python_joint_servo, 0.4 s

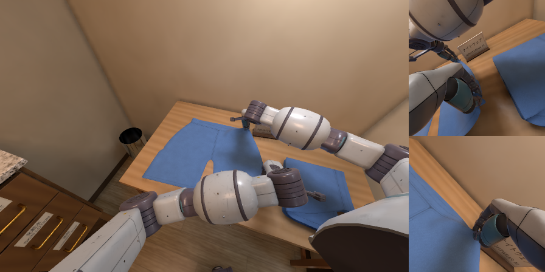R joints 48 59 -48 106 23 -75 63, 678 -422 74, -3 -14 -99, 93 -38 3, 0, tips 22 55 150, 29 73 154, 7 67 152. L joints 54 -5 -87 112 6 -100 70, 334 -350 103, -4 -4 -100, -90 43 2, 0, tips 23 -52 150, 30 -71 154, 6 -72 153. Torso joints 522. Base. Head -16 50. Camera 158 -21 712, 62 -18 -76, -27 -96 0
right.servo_j([0.839, 1.029, -0.829, 1.856, 0.407, -1.309, 1.104])
right.gripper.move(0.000)
right.move_thumb(0.022, 0.055, 0.150)
right.move_index(0.029, 0.073, 0.154)
right.move_middle(0.007, 0.067, 0.152)
left.servo_j([0.949, -0.079, -1.513, 1.959, 0.107, -1.743, 1.220])
left.gripper.move(0.000)
left.move_thumb(0.023, -0.052, 0.150)
left.move_index(0.030, -0.071, 0.154)
left.move_middle(0.006, -0.072, 0.153)
torso.move(0.522)
base.move(0.000, 0.000, 0.000)
head.move(-0.277, 0.864)

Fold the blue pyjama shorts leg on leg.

right.servo_j([0.900, 1.000, -0.837, 1.870, 0.421, -1.411, 1.063])
right.move_thumb(0.025, 0.080, 0.139)
right.move_index(0.029, 0.052, 0.146)
right.move_middle(0.007, 0.062, 0.149)
left.servo_j([1.072, -0.031, -1.493, 2.056, 0.261, -1.748, 1.323])
left.move_thumb(0.025, -0.075, 0.140)
left.move_index(0.029, -0.052, 0.146)
left.move_middle(0.006, -0.064, 0.149)
